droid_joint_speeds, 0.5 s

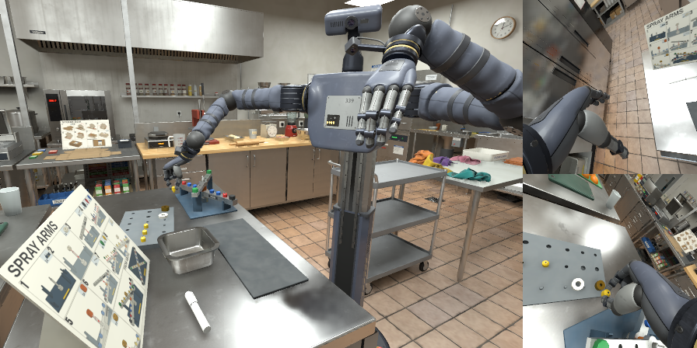R joints 92 88 -121 104 41 -66 106, 416 -582 1035, 0 0 -100, 36 -93 0, 3, tips 15 34 124, 16 59 126, 6 45 63, -10 43 56, -22 42 51. L joints 81 49 -53 107 63 -97 47, 564 237 1328, 0 0 -100, -100 0 0, 96, tips 15 12 123, 21 -106 124, 4 -106 125, -13 -107 122, -28 -104 102. Torso joints 890. Base. Camera 1100 383 1392, -77 -58 -26, -60 80 1

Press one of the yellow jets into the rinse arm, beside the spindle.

[0.00, 0.81, 0.06, 0.62, -0.27, 0.09, -0.46, 1.00, 0.000, 0.000, 0.000, 0.000, 0.000, 0.000, 0.000, 0.000, 0.000, 0.000, 0.000, 0.000, 0.000, 0.000, 0.000, 0.00, 0.00, 0.00, -0.01, 0.00, 0.00, 0.00, 0.00, 0.000, 0.000, 0.000, 0.000, 0.000, 0.000, 0.000, 0.000, 0.000, 0.000, 0.000, 0.000, 0.000, 0.000, 0.000, 0.000, 0.000, 0.000, 0.000]
